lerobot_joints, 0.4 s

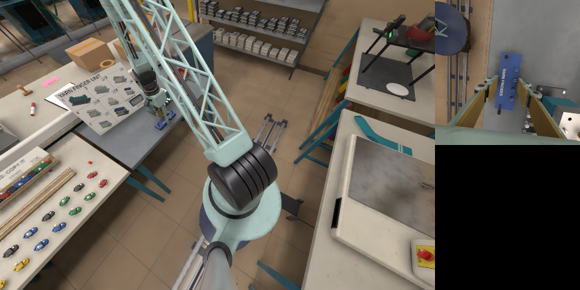R joints 21 53 112 0 15 -111, 692 -257 848, 0 0 -100, 100 0 0, 56. Torso joints 240. Base. Camera 14 152 1653, 26 -44 -86, -86 -51 0
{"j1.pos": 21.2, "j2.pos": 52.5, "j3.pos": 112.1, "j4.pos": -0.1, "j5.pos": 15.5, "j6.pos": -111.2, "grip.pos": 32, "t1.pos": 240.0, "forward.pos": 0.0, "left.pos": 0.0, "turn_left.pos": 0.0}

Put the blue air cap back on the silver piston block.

{"j1.pos": 21.2, "j2.pos": 51.2, "j3.pos": 112.3, "j4.pos": -0.1, "j5.pos": 16.6, "j6.pos": -111.2, "grip.pos": 26, "t1.pos": 240.0, "forward.pos": 0.0, "left.pos": 0.0, "turn_left.pos": 0.0}
